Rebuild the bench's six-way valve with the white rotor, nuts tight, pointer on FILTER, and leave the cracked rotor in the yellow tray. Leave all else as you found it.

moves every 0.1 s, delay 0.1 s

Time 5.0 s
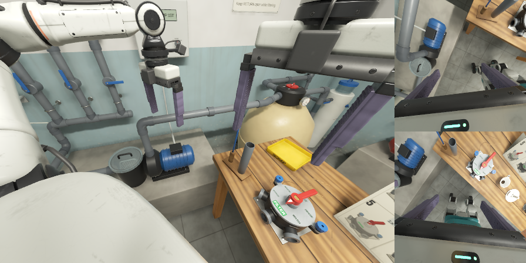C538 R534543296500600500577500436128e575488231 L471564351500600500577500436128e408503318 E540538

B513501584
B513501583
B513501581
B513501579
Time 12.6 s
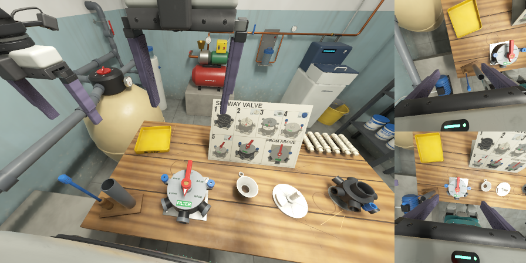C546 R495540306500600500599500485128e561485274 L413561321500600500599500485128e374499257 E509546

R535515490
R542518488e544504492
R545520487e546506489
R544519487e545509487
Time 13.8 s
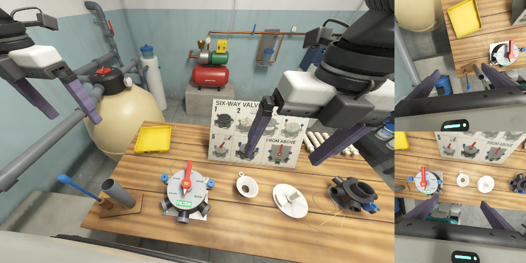C546 R548564290499600500599501485128e614500255 L413561321500600500599500485128e374499257 E509546

R544520487
R544520486
R544519487
R542518488
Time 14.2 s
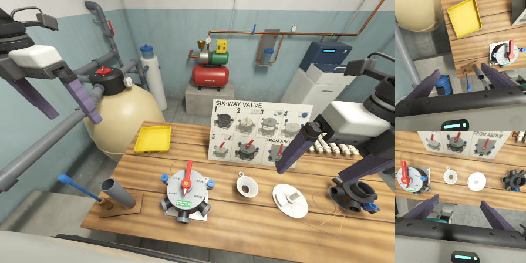C546 R567573285499600500599501485128e628512240 L413561321500600500599500485128e374499257 E509546

R534515490
R524511493
R512505496
hold
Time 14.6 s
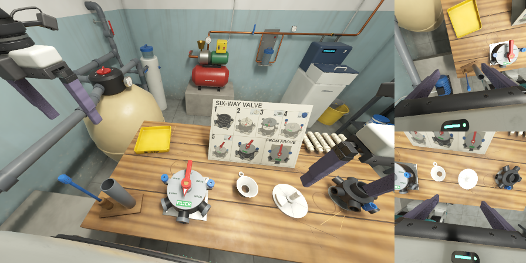C546 R582580280499600500599501485128e634523226 L413561321500600500599500485128e374499257 E509546

hold
R499500501
hold
L499501500
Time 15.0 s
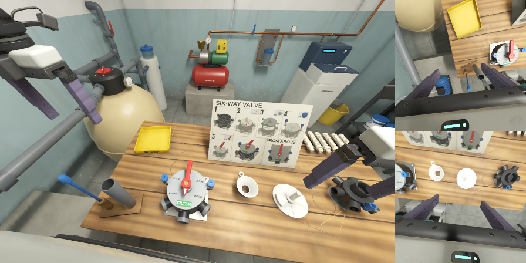C546 R583580280500600500599500485128e634523226 L413561321500600500599500485128e374499257 E509546

L497502499500498499500
R500500500 L493504498500495498500
L490507497500493497500e492510492
L489511496500492496500e491512491
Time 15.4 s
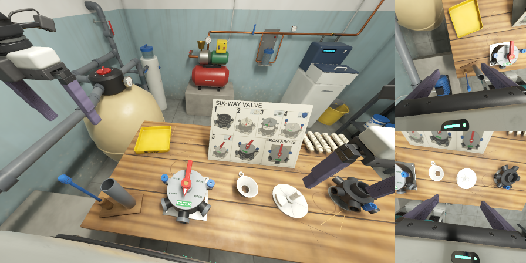C546 R583580280500600500599500485128e634523226 L411562321501600500599499488128e373501256 E509546

L488514496500490496500e489517490
L488518495499488495500e488523490
L491522494498488493500e488527490
L495525494497488492500e488531492
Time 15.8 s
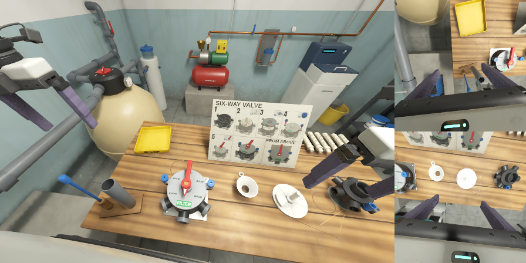C546 R583580280500600500599500485128e634523226 L406568319508600500600492503128e368509251 E509546

L501529494497488492500e489536494
L509533495496489491500e492538499
L518535496495491491500e495541504
L526535498494493491500e498545508
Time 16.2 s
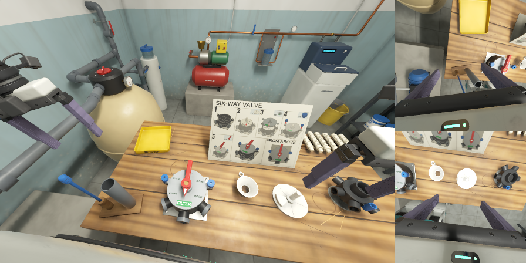C546 R583580280500600500599500485128e634523226 L407581316522598498595479521128e363525249 E509546

L536534499494495491500e502545516
L545531500494498491500e507543520
L555526502495501492500e512540527
L560523500495503495500e518535534
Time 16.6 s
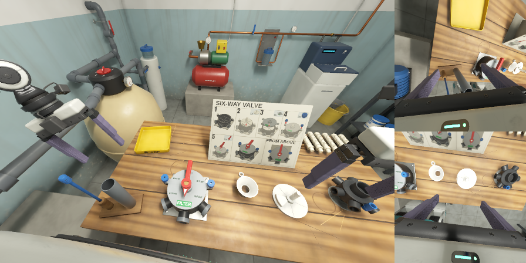C546 R583580280500600500599500485128e634523226 L425597316537593491589468531128e366548259 E509546

L563517499496505497500e522530537
L565512497497507498500e526522540
L563508495499508500500e530513542
L560505494501509503500e532506542
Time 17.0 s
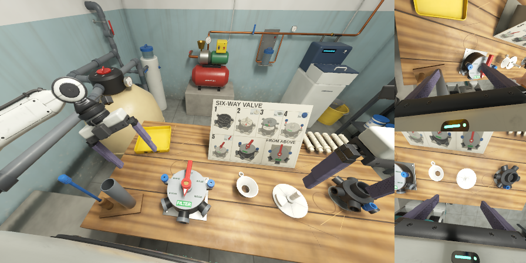C546 R583580280500600500599500485128e634523226 L449603315539590483590466527128e374557272 E509546

L555503491502510505500e534499541
L549501490504510506500e535494538
L541501490505510507500e534488534
L534501491506509508500e534483531
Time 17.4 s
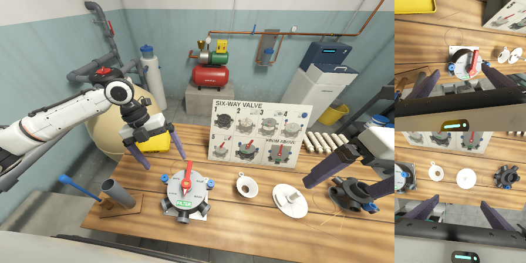C546 R583580280500600500599500485128e634523226 L473605312529593480595473512128e389558290 E509546

L528501492508508508500e532482526
L522501494508508508500e531481522
L516501495508507508500e528479518
L511501498508505508500e523480514
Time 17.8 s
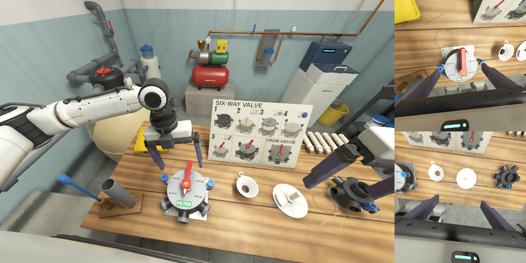C546 R583580280500600500599500485128e634523226 L487606308512599488599487495128e407548304 E509546

L508501499507504507500e521482511
L505500500506503506500e517485508
L504500500504503504500e511490505
L502500500503502502500e508492503
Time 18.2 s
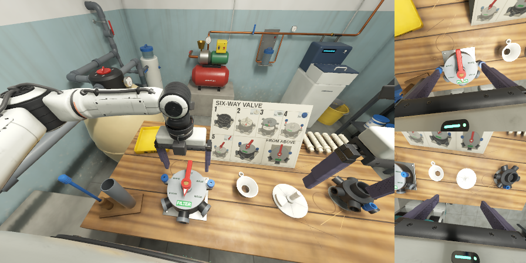C546 R583580280500600500599500485128e634523226 L490606308502600498599498489128e415541308 E509546

Re499496499
hold
L500500500500500500500
hold
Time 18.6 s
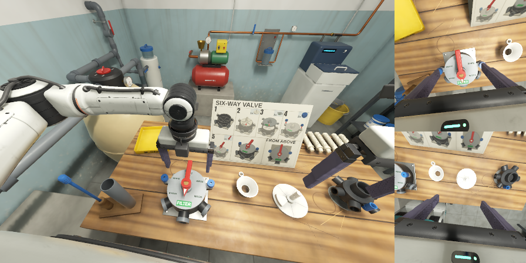C546 R583580280500600500599500485128e634522226 L491606308500600500599500487128e415540308 E509546

hold
L499511499500500500460
L498522498500500501460
L499526498500500501460
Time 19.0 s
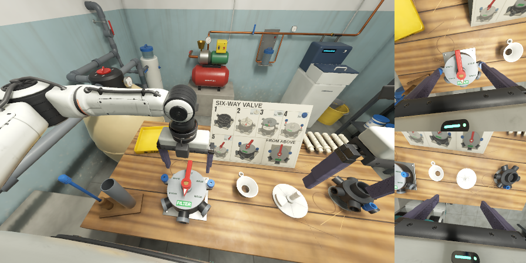C546 R583580280500600500599500485128e634522226 L491608308500600500599500487128e415541308 E509546

L500524499500500500460
L500519500500499499460
L500514500500499499460
L500507500500500500460
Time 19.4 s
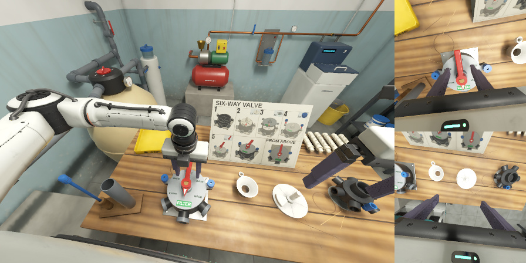C546 R583580280500600500599500485128e634522226 L490618307500600500599500488052e415546308 E509546

L500503500500500500467
hold
hold
L500489500
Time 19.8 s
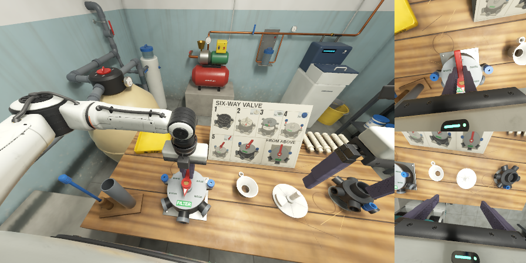C546 R583580280500600500599500485128e634522226 L490620307500600500599500488017e415547308 E509546

L500478501
L501472506
L502475514
L503490528
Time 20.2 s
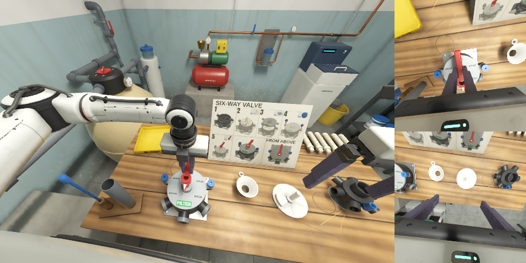C546 R583580280500600500599500485128e634522226 L491611309500600500599500488017e415543308 E509546

L504506540499500501500
L504514546
L505516548500500500500e514505503
L505518548e516505503
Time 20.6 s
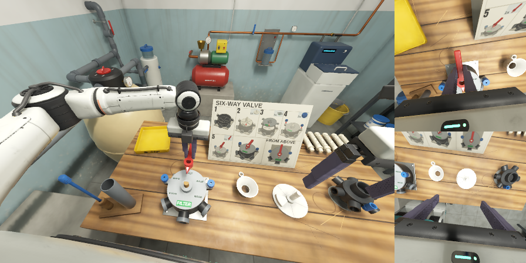C546 R583580280500600500599500485128e634522225 L492613326499600498599501488017e419543309 E509546

L504521546500500500500e520507503
L503531537e518513501
L502540526e517517500
L502544513
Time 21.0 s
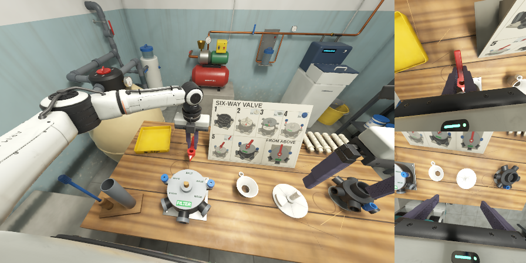C546 R583580280500600500599500485128e634522226 L494627345499600496599501488017e430549310 E509546

L501542504
L500533500
L500522500
L500516500
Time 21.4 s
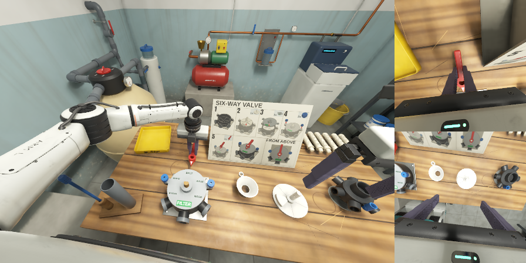C546 R583580280500600500599500485128e634522226 L494641346499600497599501488017e433556309 E509546

L500513500500500500525
L500508500
L501503500
L500501500
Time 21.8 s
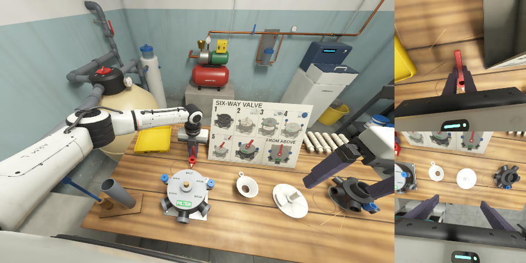C546 R583580280500600500599500485128e634522226 L494645346499600497599501488025e433558308 E509546

hold
hold
hold
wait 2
L500485500
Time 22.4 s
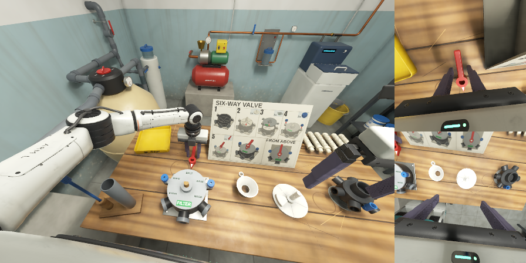C546 R583580280500600500599500485128e634522226 L494645346499600497599501488042e433558308 E509546

L500470499
L496460493e484479503
L491459487500503500504e478477502
L492471487500516500500e484484501
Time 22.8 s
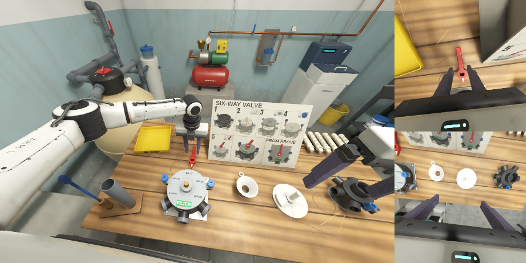C546 R583580280500600500599500485128e633522226 L493632344499600498599501488042e430553309 E509546

L494486491499530500500e491492500
L495494492498538500500e495495500
L494495492498542500500e493495499
L494495490499543500500e492495499
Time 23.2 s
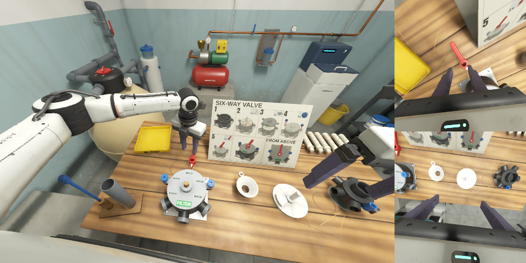C546 R583580280500600500599500485128e633522225 L490626339498600497583500445046e424548309 E509546

L493495489499543500500e489495498
L491495488499543499500e488495498
L491495487499544499500e486494497
L490495485499544500500
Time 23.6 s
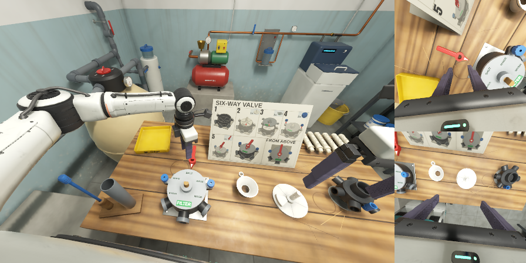C546 R583580280500600500599500485128e634522226 L486623334498600498524499403046e418545308 E509546

L490495485499543500500
L490496485499543500500
L490495486499543500500
L491495486499543499500e487492496
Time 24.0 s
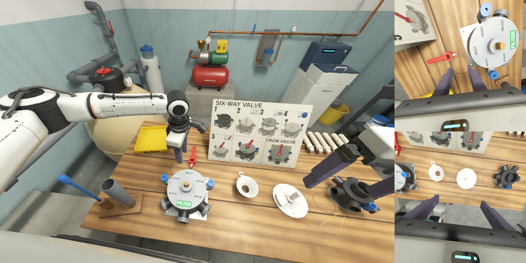C546 R583580280500600500599500485128e634522226 L482621328497600499467498405046e414544307 E509546

L491495486499544499500
L490495485499544500500
L490495485499543500500
L490495485499543499500
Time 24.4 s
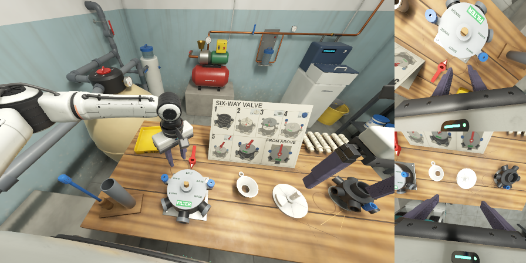C546 R583580280500600500599500485128e634522226 L478619322497600500416498445046e408541305 E509546

L491495485499543499500
L491496485499543500500e489493495
L490496486499543500500e488493494
L490495485499544500500e486495493
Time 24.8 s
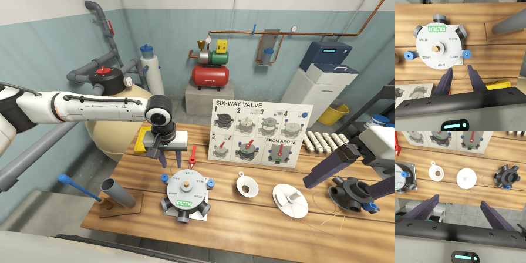C546 R583580280500600500599500485128e634522226 L474617315498600500400498508046e402540303 E509546

L490495485499544499500e489495493
L491496485499543500500
L491495486499541500500
L493496489499533500500
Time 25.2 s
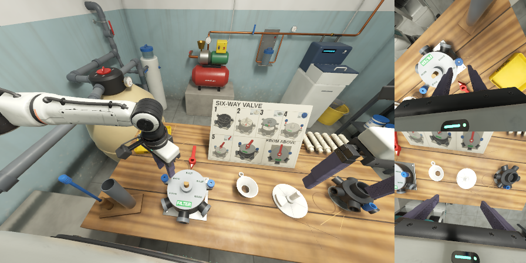C546 R583580280500600500599500485128e634522226 L469615308499600500431499572046e396538299 E509546

L495497492499524499500
L497499495500513500500
L499500499500504500500
L500500500
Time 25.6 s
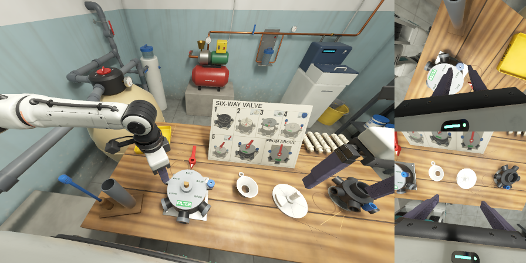C546 R583580280500600500599500485128e634522226 L468614306500600501449499586046e394537297 E509546

hold
L500501500
L500508500
L500516499
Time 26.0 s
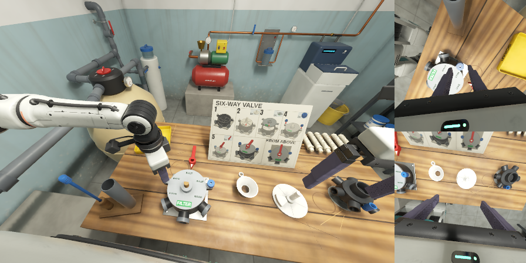C546 R583580280500600500599500485128e634522226 L468615306500600500449500586046e394537297 E509546

L500519499
L500517500
L500513500
L500509500500500500460
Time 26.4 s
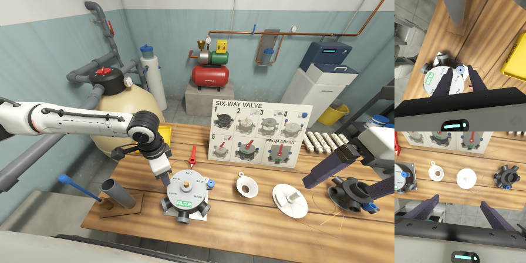C546 R583580280500600500599500485128e634522226 L468622306500600500449500586046e394541298 E509546

L500506500500500500460
L500503500500500500460
hold
hold
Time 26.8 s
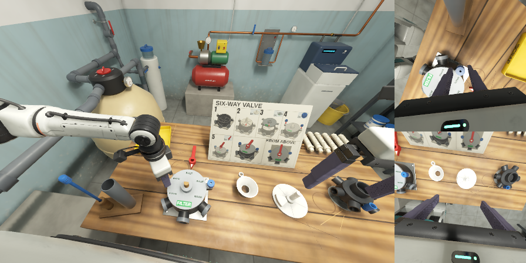C546 R583580280500600500599500485128e634522226 L468624306500600500449500586026e395542298 E509546

L500500500500500500474
hold
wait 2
L500500500500478500500e499499500
L500500500500455500500
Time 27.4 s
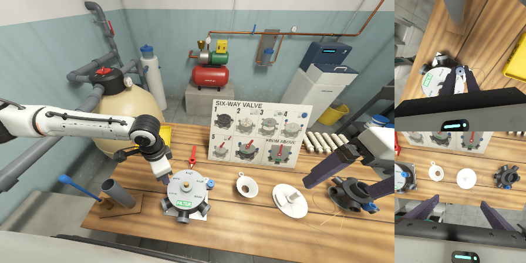C546 R583580280500600500599500485128e634522226 L468624306500600500438500579026e395542298 E509546

L500500500500446500500
L500500500500446500500
L500500500500446500500e499503499
L500500500500446500500
